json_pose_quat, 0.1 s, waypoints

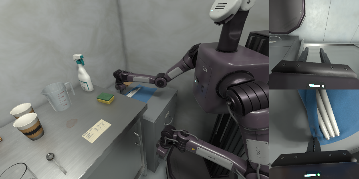R 624 -386 723, -3 4 -100, -60 80 5, 2. L 331 139 620, 17 7 -98, 53 83 15, 40. Base. Camera 397 580 1401, 9 -84 -54, -99 -5 -9
{"right": {"position": [0.624, -0.386, 0.723], "rotation": [0.006, 0.314, -0.949, -0.022], "gripper": 0.002}, "left": {"position": [0.331, 0.139, 0.620], "rotation": [0.071, 0.284, 0.954, 0.059], "gripper": 0.040}, "base": [0.000, 0.000, 0.000]}

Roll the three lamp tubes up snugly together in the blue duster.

{"right": {"position": [0.616, -0.380, 0.742], "rotation": [-0.030, 0.332, -0.942, 0.041], "gripper": 0.003}, "left": {"position": [0.331, 0.138, 0.621], "rotation": [0.075, 0.281, 0.955, 0.060]}}
